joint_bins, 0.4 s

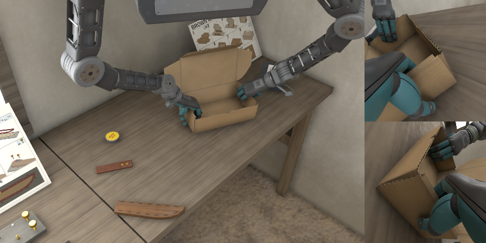R joints -21 50 -36 81 -43 27 8, 245 -298 43, 52 8 -85, -11 99 3, 6, tips 15 37 123, 20 57 124, 4 59 124, -13 59 122. L joints -4 18 -63 79 35 -29 -45, 175 -37 17, 1 -1 -100, -10 100 -1, 23, tips 15 -27 124, 21 -65 125, 3 -66 125, -12 -67 121. Torso joints 652. Base. Camera -913 240 966, 74 -17 -65, -21 -98 1

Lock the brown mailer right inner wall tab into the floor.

130 124 127 123 127 130 126 0 128 130 128 128 127 128 128 127 128 128 128 128 128 128 128 128 128 128 128 69 128 128 128 128 127 129 128 128 128 128 128 128 128 128 128 128
